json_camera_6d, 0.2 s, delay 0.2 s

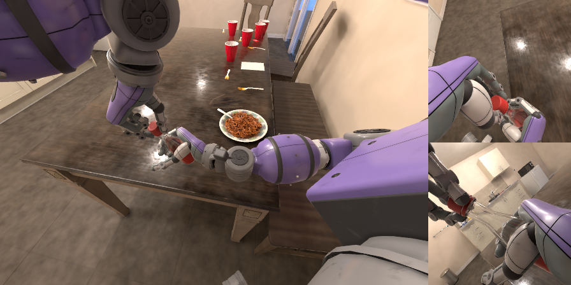R -157 19 415, -95 31 -2, -28 -83 48, 12, tips 14 -1 124, 19 29 100, 6 23 81, -8 23 79. L -125 -35 344, 27 46 85, 95 -27 -16, 15, tips 4 -32 122, 22 -61 125, 1 -64 125, -11 -43 56. Camera 505, 0 -66 -75
{"right": {"position": [-0.157, 0.019, 0.415], "rotation": [-0.132, -0.462, -0.877, -0.283, -0.831, 0.480], "gripper": 0.012, "thumb": [0.014, -0.001, 0.124], "index": [0.019, 0.029, 0.100], "middle": [0.006, 0.023, 0.081], "ring": [-0.008, 0.023, 0.079]}, "left": {"position": [-0.125, -0.035, 0.344], "rotation": [-0.157, -0.846, 0.509, 0.950, -0.271, -0.156], "gripper": 0.015, "thumb": [0.004, -0.032, 0.122], "index": [0.022, -0.061, 0.125], "middle": [0.001, -0.064, 0.125], "ring": [-0.011, -0.043, 0.056]}}

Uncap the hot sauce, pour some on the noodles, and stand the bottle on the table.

{"right": {"position": [-0.156, 0.018, 0.417], "rotation": [-0.138, -0.468, -0.873, -0.274, -0.829, 0.488], "gripper": 0.008, "thumb": [0.012, 0.002, 0.125], "index": [0.018, 0.028, 0.099], "middle": [0.007, 0.023, 0.073], "ring": [-0.007, 0.021, 0.070]}, "left": {"position": [-0.124, -0.034, 0.343], "rotation": [-0.347, -0.771, 0.533, 0.897, -0.438, -0.050], "gripper": 0.000, "thumb": [0.028, -0.073, 0.100], "index": [0.020, -0.040, 0.115], "middle": [0.005, -0.040, 0.112], "ring": [-0.010, -0.043, 0.056]}}
